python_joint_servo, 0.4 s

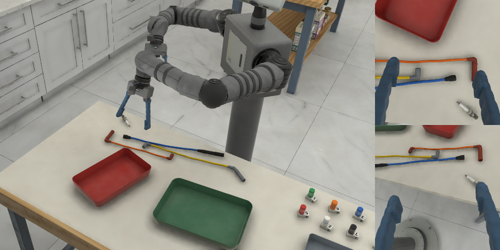R joints 64 62 -60 130 -108 64 -19, 456 -95 189, 26 70 -67, 92 -39 -5, 124. L joints 99 28 -97 95 -136 109 75, 604 139 147, 27 18 -95, 68 -73 6, 124. Camera 873 1451 1167, -29 -74 -61, -95 32 6
right.servo_j([1.118, 1.075, -1.047, 2.275, -1.891, 1.121, -0.330])
right.gripper.move(0.124)
left.servo_j([1.719, 0.491, -1.698, 1.659, -2.377, 1.894, 1.313])
left.gripper.move(0.124)

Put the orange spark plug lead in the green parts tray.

left.servo_j([1.781, 0.469, -1.825, 1.664, -2.528, 1.896, 1.301])
